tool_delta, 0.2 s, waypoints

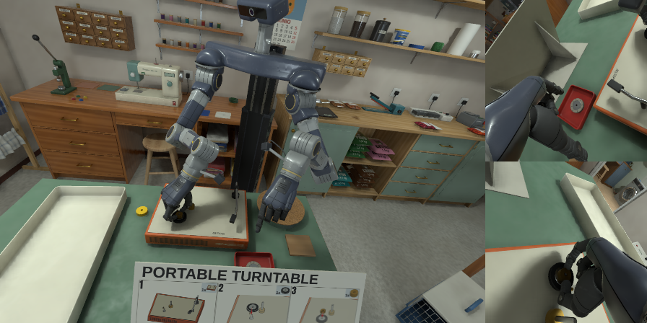R -131 572 484, 0 100 0, -66 0 -75, 7, tips 14 31 107, 21 62 109, 7 45 63, -10 43 56, -22 41 51. L 144 482 437, 0 100 0, 53 0 85, 71, tips 15 12 123, 15 -104 124, 7 -44 74, -10 -40 66, -22 -39 60. Base. Camera 634, 8 56 82, 99 -14 0

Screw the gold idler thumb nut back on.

R502500501500500500504t499496501i500504500m500500500r500499501l500500500 L500500500500500500501t500499500i500498499m500500500r500500500l500500499 B500500500
